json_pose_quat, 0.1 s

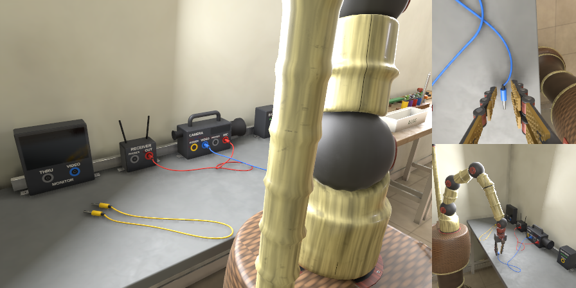R 377 -293 34, 2 15 -99, -99 13 0, 30. Base. Camera -198 391 529, 76 -52 -39, -55 -83 2
{"arm": {"position": [0.377, -0.293, 0.034], "rotation": [0.058, -0.659, 0.748, 0.052], "gripper": 0.030}, "base": [0.000, 0.000, 0.000]}

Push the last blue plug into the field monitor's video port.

{"arm": {"position": [0.376, -0.293, 0.025], "rotation": [0.058, -0.659, 0.748, 0.051]}}
